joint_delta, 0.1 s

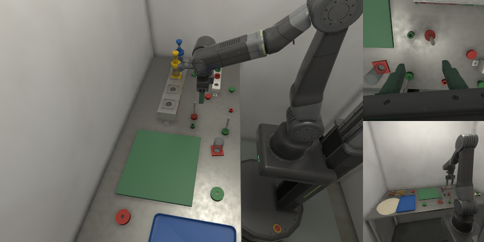R joints 4 21 95 0 64 -11, 468 -95 188, 0 0 -100, 13 -99 0, 64. Torso joints 466. Base. Camera 433 556 824, 12 -61 -78, -99 -17 -2

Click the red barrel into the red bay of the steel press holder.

R430472577502453555500 B500500500
